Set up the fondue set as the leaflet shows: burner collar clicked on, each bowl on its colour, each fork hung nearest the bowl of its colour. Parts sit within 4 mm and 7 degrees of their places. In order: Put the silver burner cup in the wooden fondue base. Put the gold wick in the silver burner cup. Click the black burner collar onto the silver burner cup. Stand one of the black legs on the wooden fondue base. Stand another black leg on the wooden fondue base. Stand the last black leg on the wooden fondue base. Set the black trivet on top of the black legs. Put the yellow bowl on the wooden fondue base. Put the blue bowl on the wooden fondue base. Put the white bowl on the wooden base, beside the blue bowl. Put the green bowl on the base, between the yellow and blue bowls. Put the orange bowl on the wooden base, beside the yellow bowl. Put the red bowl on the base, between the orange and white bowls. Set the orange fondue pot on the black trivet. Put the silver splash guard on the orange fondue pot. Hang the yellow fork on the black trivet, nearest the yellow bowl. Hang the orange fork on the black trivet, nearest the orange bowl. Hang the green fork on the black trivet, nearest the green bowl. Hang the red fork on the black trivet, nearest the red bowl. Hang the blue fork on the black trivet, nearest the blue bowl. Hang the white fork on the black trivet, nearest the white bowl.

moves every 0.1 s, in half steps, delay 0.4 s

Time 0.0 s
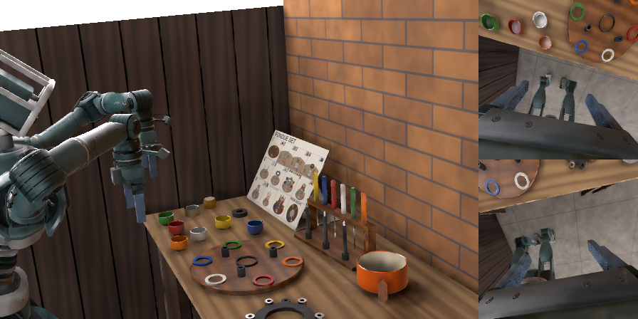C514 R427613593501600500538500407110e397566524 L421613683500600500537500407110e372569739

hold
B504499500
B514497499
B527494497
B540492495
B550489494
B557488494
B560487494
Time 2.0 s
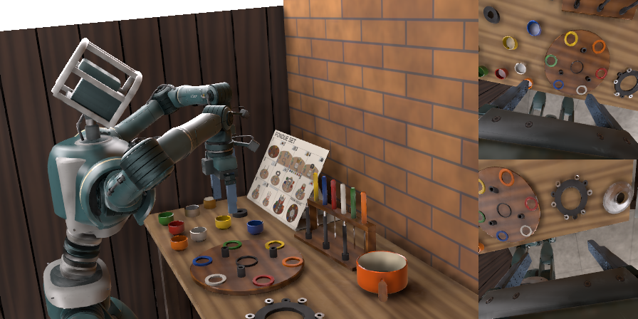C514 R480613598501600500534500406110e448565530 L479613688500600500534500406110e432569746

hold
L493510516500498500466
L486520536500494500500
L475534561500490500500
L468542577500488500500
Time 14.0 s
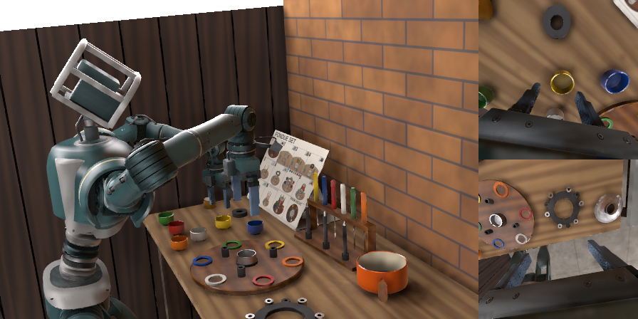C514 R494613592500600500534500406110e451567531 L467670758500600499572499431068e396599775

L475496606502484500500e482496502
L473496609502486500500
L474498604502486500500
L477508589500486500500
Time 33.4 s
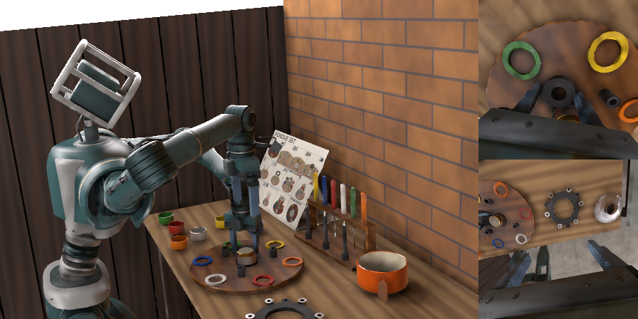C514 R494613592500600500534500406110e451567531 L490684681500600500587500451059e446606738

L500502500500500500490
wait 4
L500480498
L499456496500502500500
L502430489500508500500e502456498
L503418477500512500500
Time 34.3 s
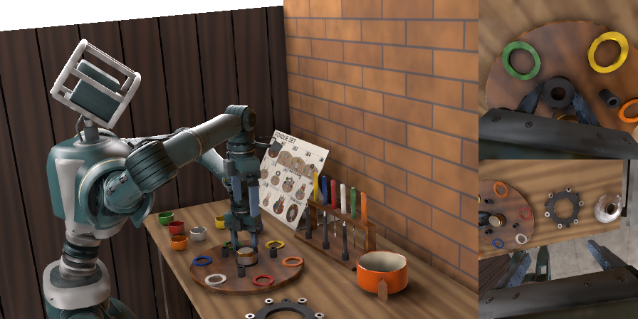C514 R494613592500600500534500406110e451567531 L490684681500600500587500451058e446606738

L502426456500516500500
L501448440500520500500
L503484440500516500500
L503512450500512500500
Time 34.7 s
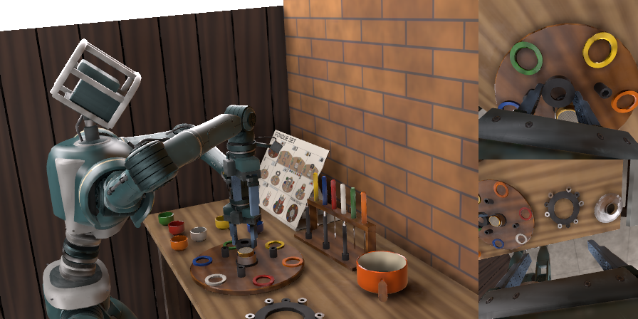C514 R494613592500600500534500406110e451567531 L490673680500600500585499447058e446598738

L502526471
L502524489
L500516500
hold
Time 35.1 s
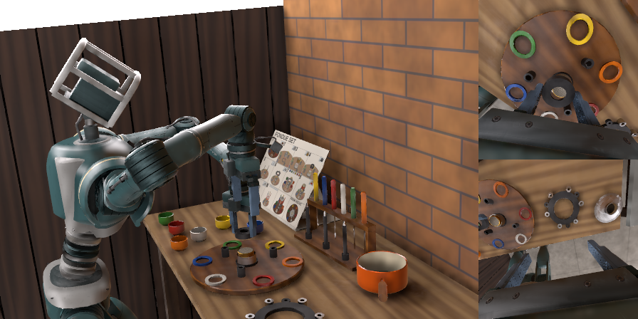C514 R494613592500600500534500406110e451567531 L490666668500600500578500438058e450596729

L500502500
hold
hold
hold
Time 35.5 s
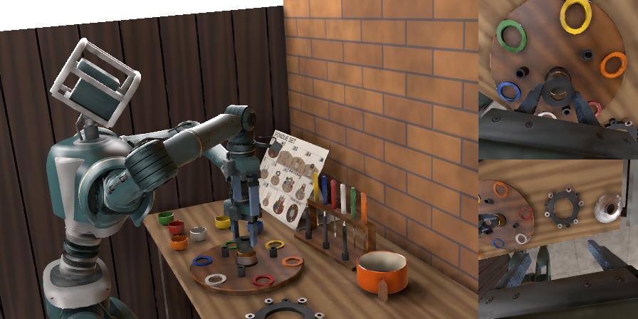C514 R494613592500600500534500406110e451567531 L490670666500600500577500436058e451598728

hold
L498510500502500500500
L498520500
L498526500
L500526500500500502500
L500520500
L500512500500500500512
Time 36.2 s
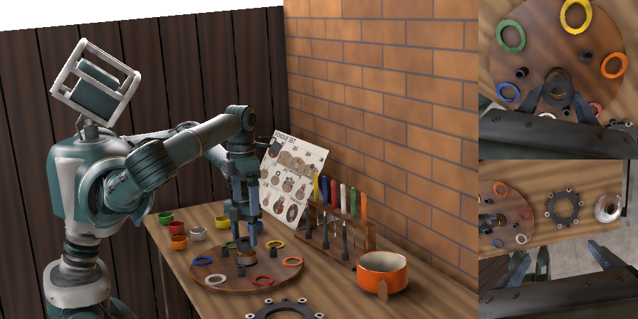C514 R494613592500600500534500406110e451567531 L490671666500600500577500436058e451599727

L500506500
hold
hold
hold
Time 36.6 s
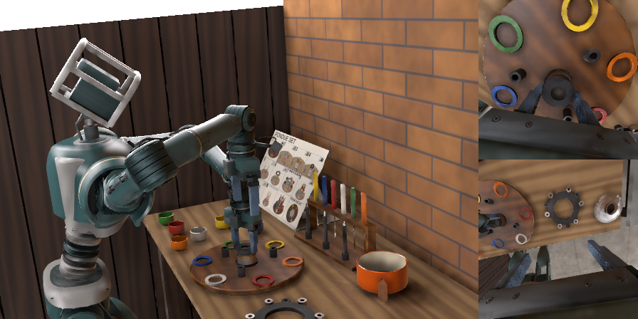C514 R494613592500600500534500406110e451567531 L490676666499600501577501436058e451602727

L500492500
L500482500
L500478500
L500480500
L500488500
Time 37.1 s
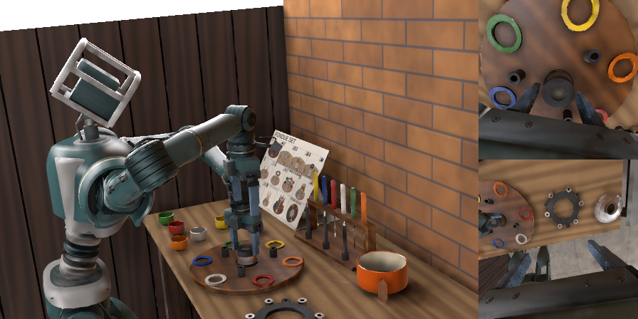C514 R494613592500600500534500406110e451567531 L490676666500600501577501436070e451601727

hold
hold
L500500500500500500468
hold
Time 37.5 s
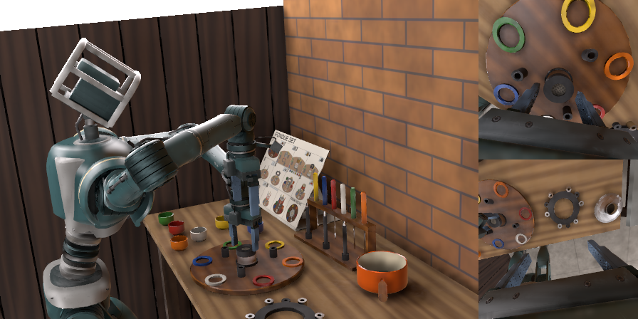C514 R494613592500600500534500406110e451567531 L490672666500600501577501436070e451599727

hold
hold
hold
hold
L500502500
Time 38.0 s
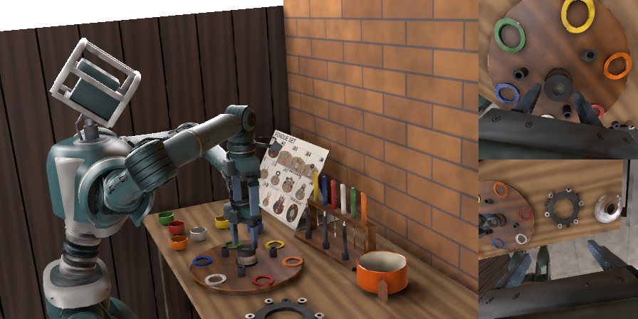C514 R494613592500600500534500406110e451567531 L490672666500600501577501436050e451599727

L500506500
L500512500
L500518500
L500520500
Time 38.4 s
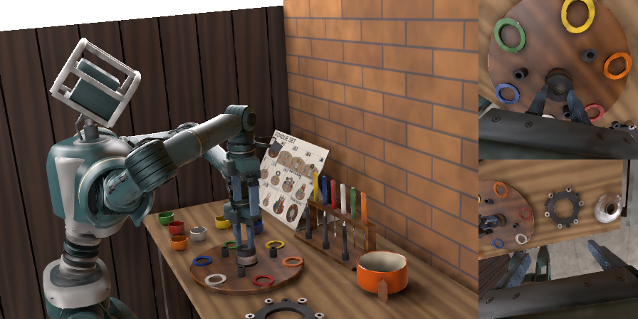C514 R494613592500600500534500406110e451567531 L490672666500600501577501436038e451599727

L500524500
L500528500
L500528500
L500522500
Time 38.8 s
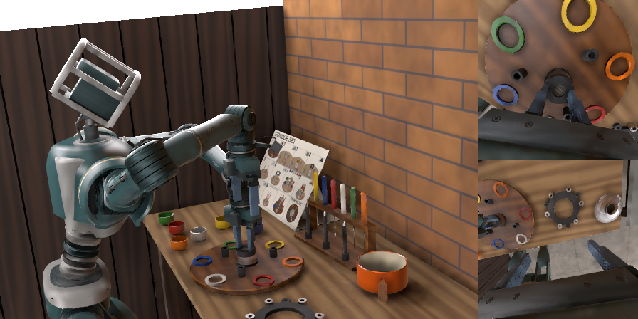C514 R494613592500600500534500406110e451567531 L490674666500600501577500436038e451600727

L500508502
L500496500
L498488500
L500486500500500500532
L500492500
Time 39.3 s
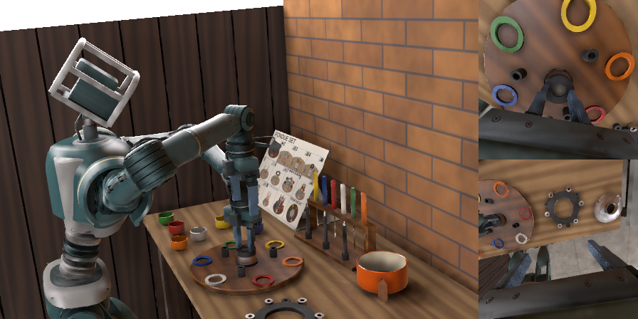C514 R494613592500600500534500406110e451567531 L490674666500600501577500436038e451601727

hold
hold
hold
hold
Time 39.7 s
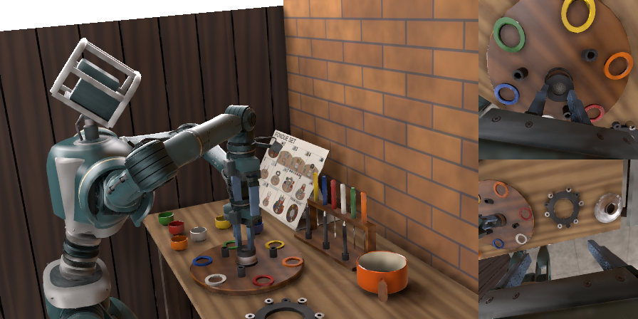C514 R494613592500600500534500406110e451567531 L490672666500600501577501436046e451600727

L500502500
L500506500
L500512500
L500518502
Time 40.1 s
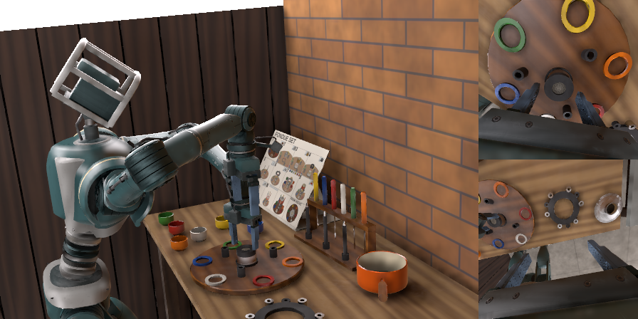C514 R494613592500600500534500406110e451567531 L490672666500600501577501436070e451600727

L500518502
L500512500
L500506498500500500460
L500504498500500500460
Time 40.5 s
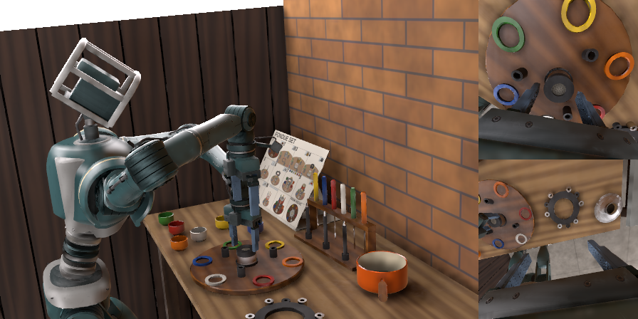C514 R494613592500600500534500406110e451567531 L490675666500600501577501436070e451601727

L500502500500500500460
L500502500500500500460
L500502500500500500490
L500502500500500500490
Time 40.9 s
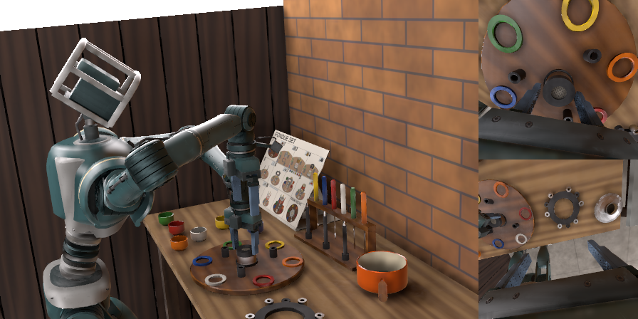C514 R494613592500600500534500406110e451567531 L490676666500600501577501436059e451602727

L500502500500500500490
hold
L500500500
L500498500
L500492500
L500484500
L500482500
L500488500
L500492500
hold
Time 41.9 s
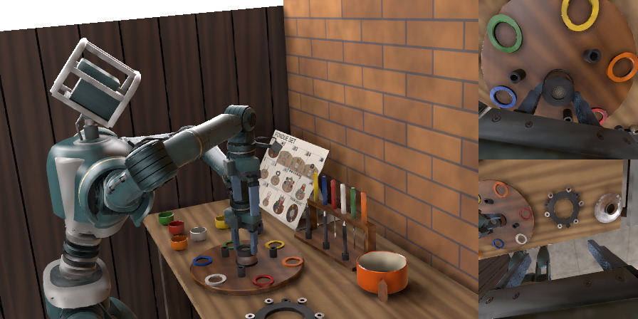C514 R494613592500600500534500406110e451567531 L490675666500600501577501436058e451601727

hold
hold
hold
hold
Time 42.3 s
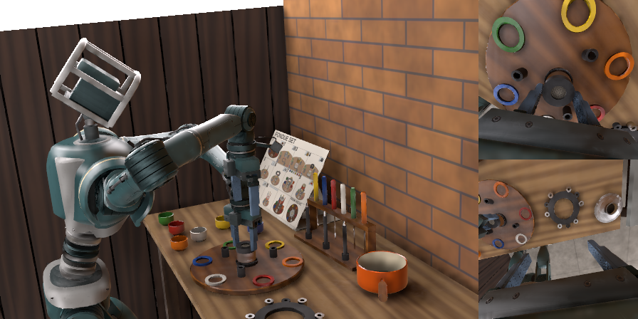C514 R494613592500600500534500406110e451567531 L490673666500600501577501436058e451600727

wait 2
L500502500
L500504500
L500508500
L500512500
L500512500
L500510500500500500512
hold
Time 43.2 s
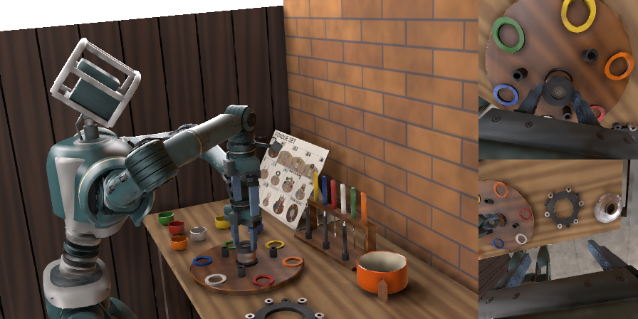C514 R494613592500600500534500406110e451567531 L490674666500600501577501436058e451601727

hold
hold
hold
hold
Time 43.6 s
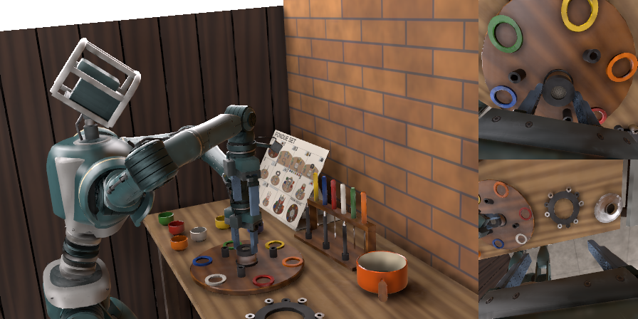C514 R494613592500600500534500406110e451567531 L490676666500600501577501436065e451602727

L500482500
L503462503500500500460
L518450516505504495460
L540448534508510490460
L561456552513516485500
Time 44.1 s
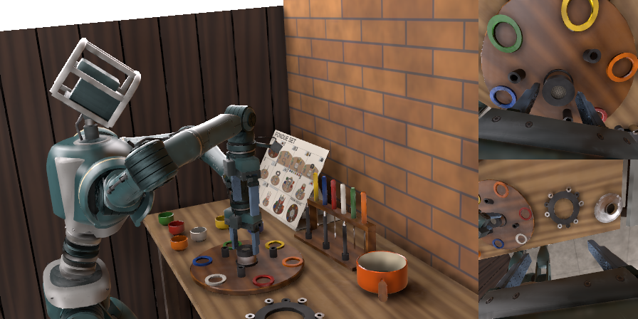C514 R494613592500600500534500406110e451567531 L490675666500600501577501436070e451601727

L576464563516520480500
L581468568518520478500
L583468567518520478500
L583468567518522478500
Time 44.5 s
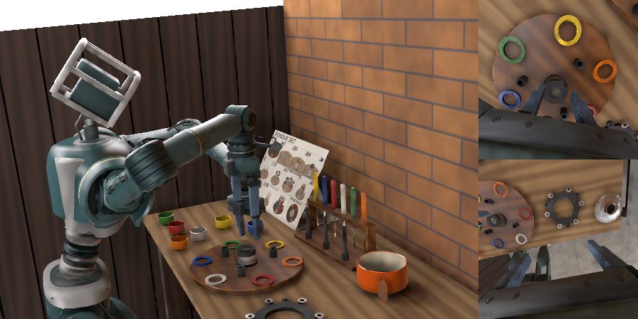C514 R494613592500600500534500406110e451567531 L498664672507600506572499431041e450595728

L583468567518522478500
L583468567516520478500
L580470564516520478500
L570484556514516482500
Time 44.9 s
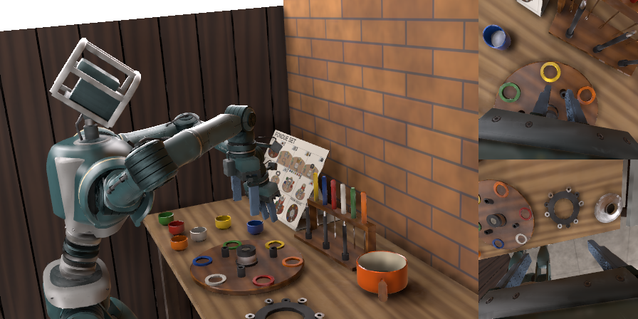C514 R494613592500600500534500406110e451567531 L516657687525596516560498420028e449591730

L557498543511512487500
L536512525
L519518512501502496500
L509516502
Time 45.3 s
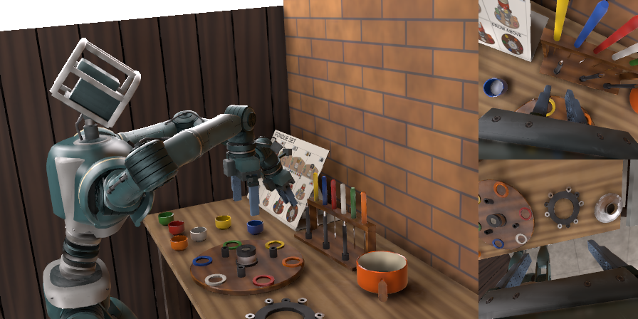C514 R494613592500600500534500406110e451567531 L532652700541589522548500412028e449590730

L502508500
L500502500
hold
hold
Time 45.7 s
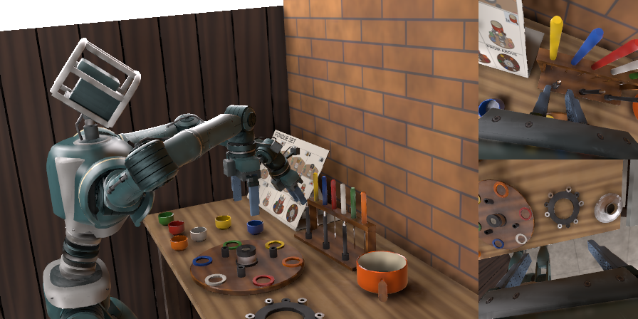C514 R494613592500600500534500406110e451567531 L538655704545587523545500411028e450593729

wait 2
L504508501
L509518504
L514532507
L519540510
L519540510
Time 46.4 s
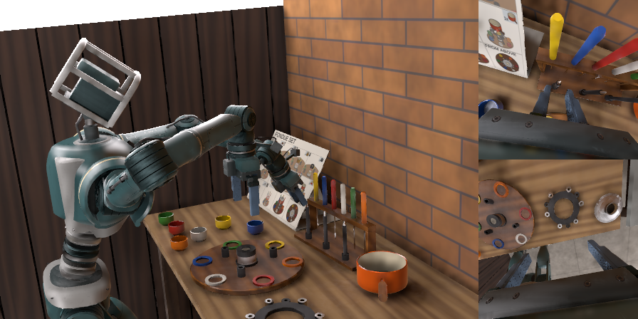C514 R494613592500600500534500406110e451567531 L538655704545586523546500411028e450594729

L514534509
L510522506
L505512503500500502471
L504504501
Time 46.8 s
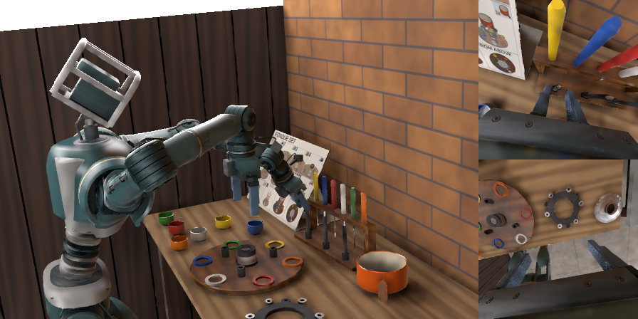C514 R494613592500600500534500406110e451567531 L541662706545587523546500411028e451599726

hold
hold
hold
hold
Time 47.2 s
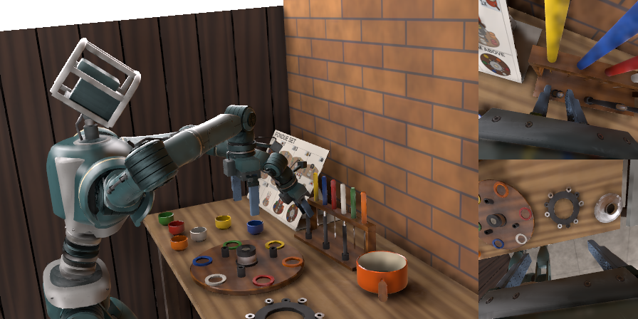C514 R494613592500600500534500406110e451567531 L543666707544587523546500411022e452602724

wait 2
L500482500
L500460498
L494438493
L486430483500502500500
